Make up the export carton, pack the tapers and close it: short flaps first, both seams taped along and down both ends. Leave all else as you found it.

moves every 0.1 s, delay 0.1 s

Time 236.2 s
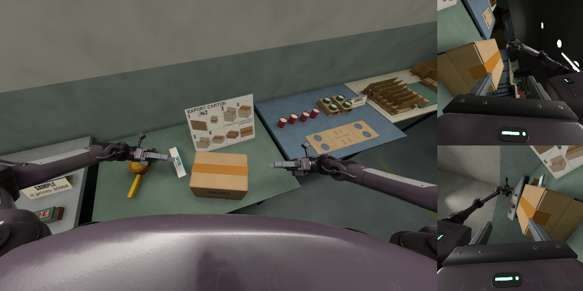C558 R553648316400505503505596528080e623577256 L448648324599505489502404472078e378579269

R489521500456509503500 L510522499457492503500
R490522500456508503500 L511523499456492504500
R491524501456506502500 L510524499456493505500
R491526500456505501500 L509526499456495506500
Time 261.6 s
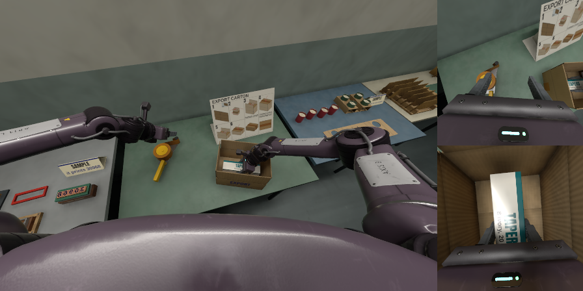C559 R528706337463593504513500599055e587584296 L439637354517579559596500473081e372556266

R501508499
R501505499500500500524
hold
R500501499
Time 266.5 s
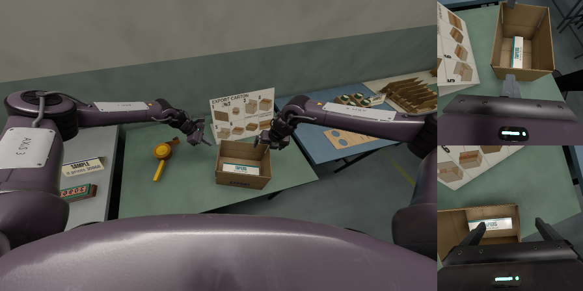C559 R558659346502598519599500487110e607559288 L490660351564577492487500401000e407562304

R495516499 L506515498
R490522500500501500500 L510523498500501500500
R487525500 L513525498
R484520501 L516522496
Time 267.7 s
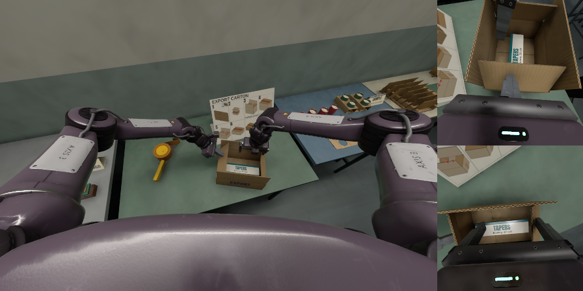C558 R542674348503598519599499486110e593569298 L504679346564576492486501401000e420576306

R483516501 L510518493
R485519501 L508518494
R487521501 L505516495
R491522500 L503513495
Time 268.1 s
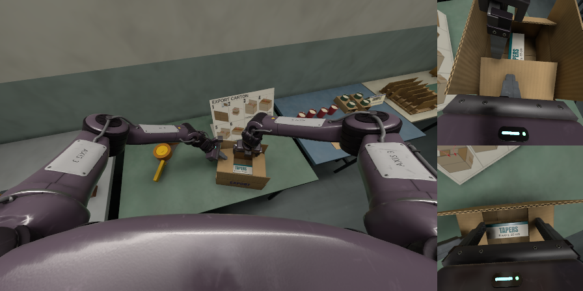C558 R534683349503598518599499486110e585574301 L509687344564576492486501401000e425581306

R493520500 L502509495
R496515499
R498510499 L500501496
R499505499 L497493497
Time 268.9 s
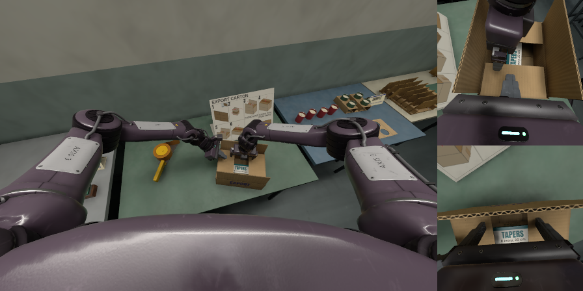C559 R531691349503598519599500486110e579579301 L507679343564577492487500401000e421578306

L496463476499485501500
L502472463500477501500
L506480455500471501500
L509488452500469500500
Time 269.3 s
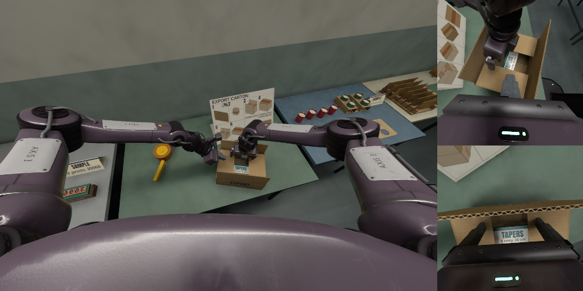C559 R531691349503598518599500486110e580579301 L506665334563577506509500400000e405570301

L510493455500468501500
L510500459499469501500e509523498
L509503466500471501500
L506504475500478501500
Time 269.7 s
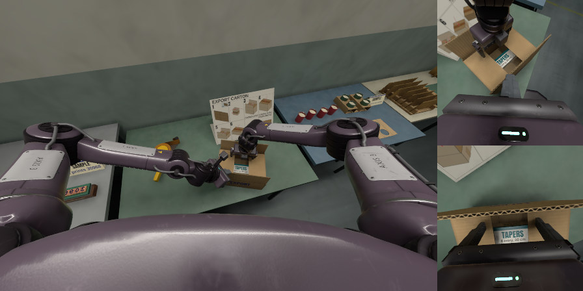C558 R532691350503598519599500486110e580579302 L511662313550578536559499419000e402578297

L503502483500486501500
L501501492500493500500
hold
L499500499
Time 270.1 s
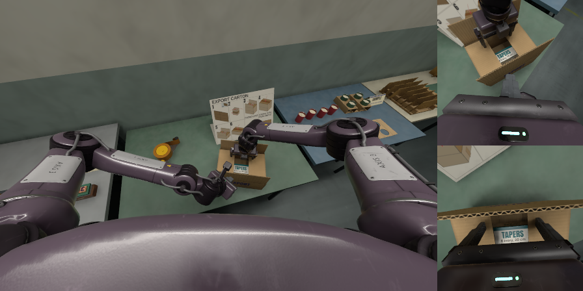C558 R531691350503598519599500486110e579579302 L512663307542579545573499432000e407586297

L499500499
L500501500
L501506503
L503512507
L504515512501499500500
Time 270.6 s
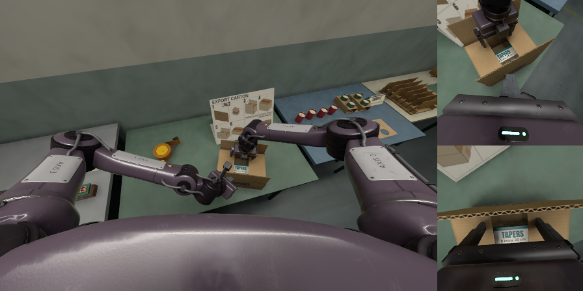C558 R531691350503598519599500486110e580579302 L512664307542579545573500432000e407586297

L504515515
L504510516
L502506515
L501504514
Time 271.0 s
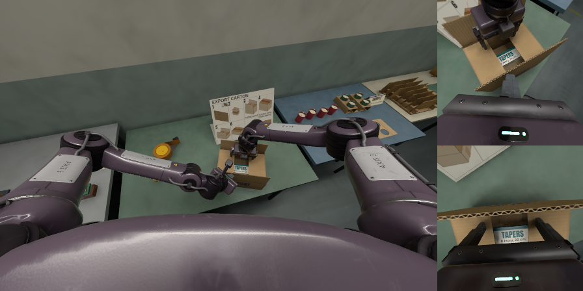C558 R531691350503598519599500486110e580579302 L514670314542579546574500432000e411588298

L501505514
L501507515
L501509515
L501511514
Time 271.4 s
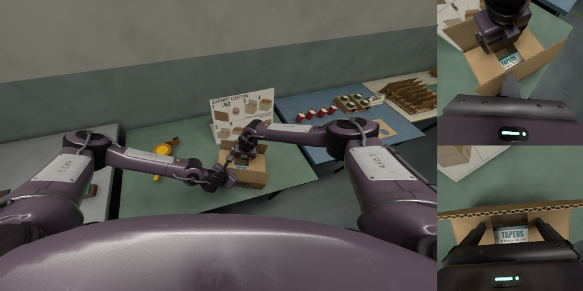C558 R532691350503598519599500486110e580579302 L516672320542578546573500432000e412588299

L500513512
L500515511
L500518511499500501500
L500522510
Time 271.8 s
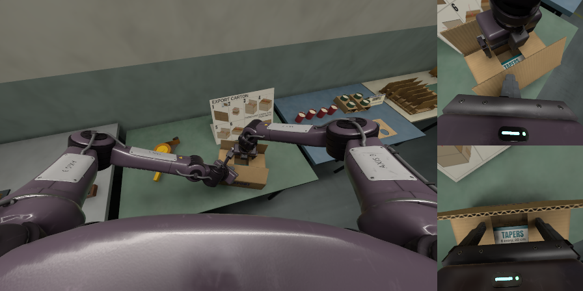C558 R531691350503598519599500486110e580579302 L516675325543578546574500432000e414589299

R500500499 L500525508
R501494499 L499526505
R502485499500500500488 L499524502
R504470498 L498517499
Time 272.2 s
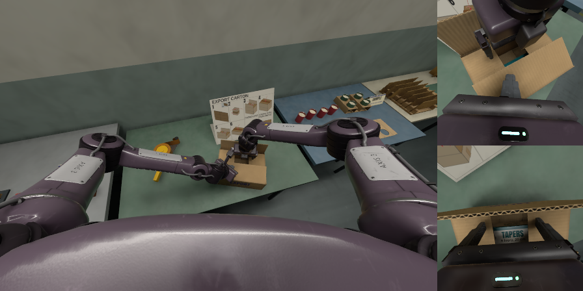C558 R531690350502598518599500486110e580579302 L517685330542578546574500432000e419592299

R506456499501500500476 L498510497
R510451504501497500500 L498506497
R514454511501494500460e515472499
R520464523502491500460
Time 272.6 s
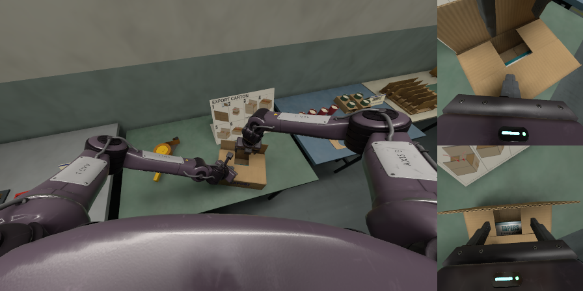C558 R534676350502598519599500487089e588570301 L517688331543578546574500432000e420593299

R525476532503487500460
R524492530503486500460
R519506521503488500460
R511516505502493500471
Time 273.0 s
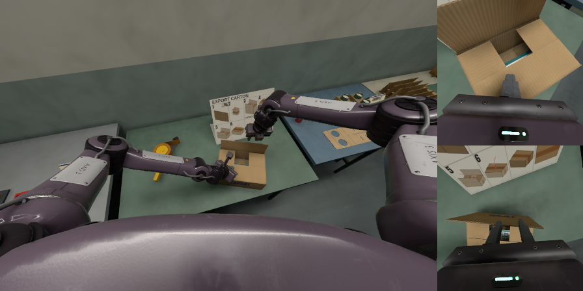C558 R544663362498597524600500506029e593562299 L517688331542578546574500432000e420593299

R503519491502497500500 L498506497499500501500
R499514483
R498508480
R497505481
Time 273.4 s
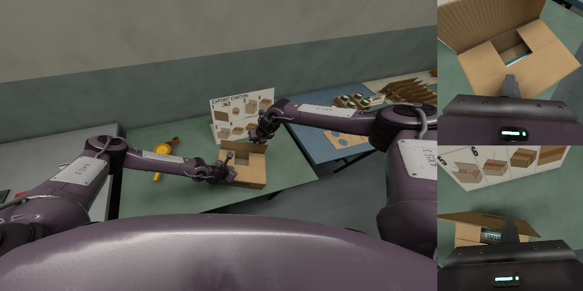C558 R547670361496597526599500513000e596565297 L517688331542578546574500432000e420593299

R497508480
R497510480
R497513480
R498516480
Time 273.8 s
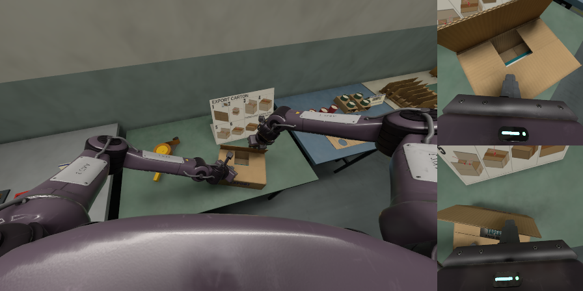C558 R546671355496596527599500513000e599566295 L517688331542578546574500433000e420593299

R498518482
R498522483
R499524484499500499500
R499526487e492511503
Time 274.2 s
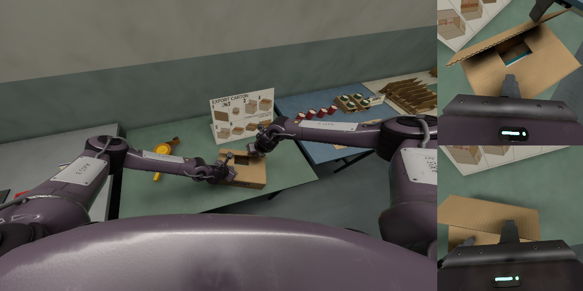C558 R545678347496596526599501513000e600569294 L517688332542578546574500433000e420594299

R499526489
R499520493
R499514496
R500508497
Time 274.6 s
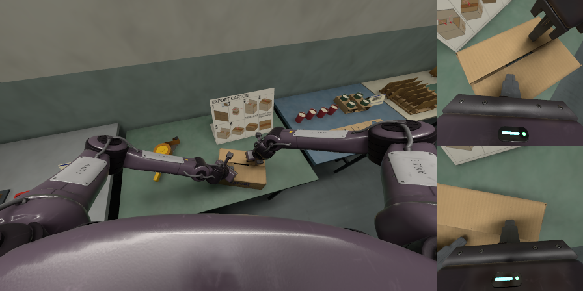C558 R544688343497596526599500513000e598573294 L517688331542578546574500433000e420593299

hold
hold
R500493500 L498498494
R500483504 L497488491
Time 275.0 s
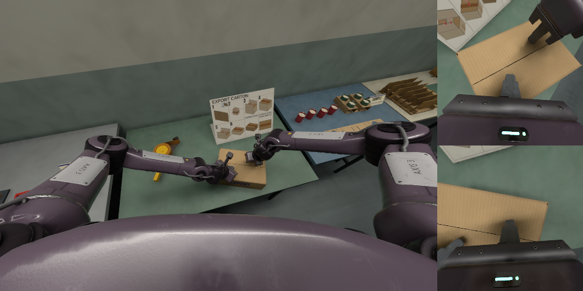C558 R544689343497596526599500513000e597574294 L517688331542578546574500433000e420593299

R501468511 L497473487
R502458515 L494462485500500500510
R501460514 L485463489500498500509
R500467511 L475471495500496500515
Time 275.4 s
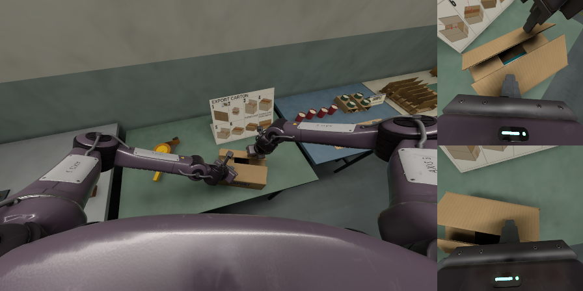C559 R545677347497597526599500513000e599568293 L515678326542579546574500433000e414589298

R500480506 L461486504499494500500
R500491502 L450498512499492500512
R499497500 L445505516500491500500
L443507517500490501508
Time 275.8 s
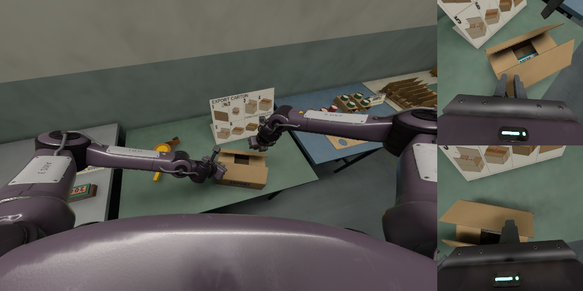C558 R545668350497597526599500513000e601564294 L502670328538579548579500438015e400583294

L442507517500490501500e474487482
L443507517500491500508e476486482
L443507517500491500500e479489481
L443507517500490500508e482490482
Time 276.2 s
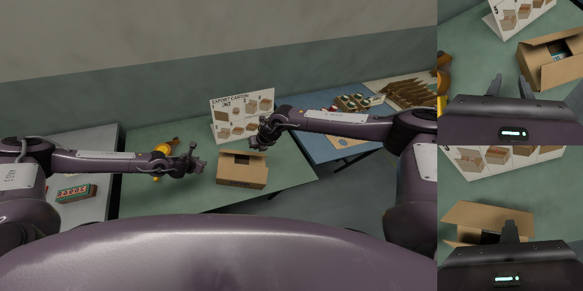C558 R545667350497597526599500513000e601564294 L474674336529579553588500452038e388577285

L443507517499490500500
L442507517499490501507
L443508516500491501500
L444510514500491500508
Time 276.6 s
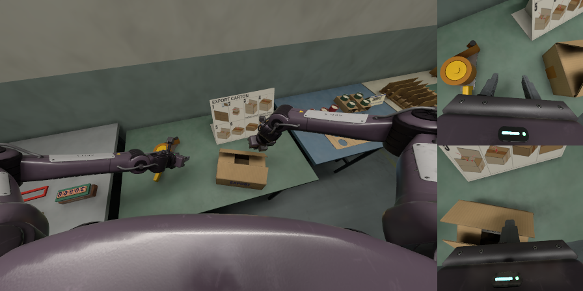C558 R545667350497597526599500513000e601564294 L452677344522580556593499464052e380573277

L447515508499492500500
L451521501499493501500
L458525491499494501500
L465527483499496501500
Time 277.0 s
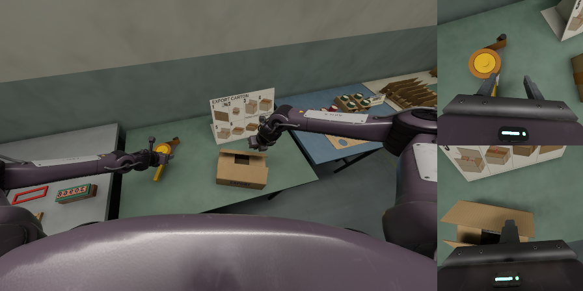C558 R545667350497597526599500513000e601564294 L425684349513581557597500477061e377572271

L476521482499497501500
L486513485e501502501
L494505492
hold
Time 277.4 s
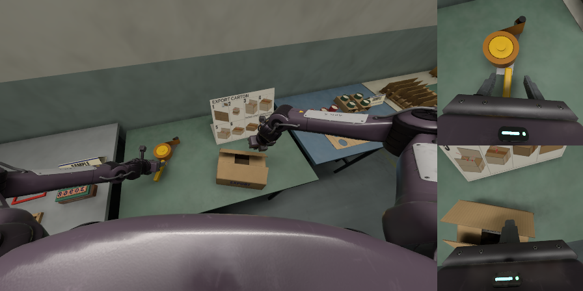C558 R545667350497597526599500513000e601564294 L413694342510582557598500482061e377574269

hold
hold
hold
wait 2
R502499498 L502499499
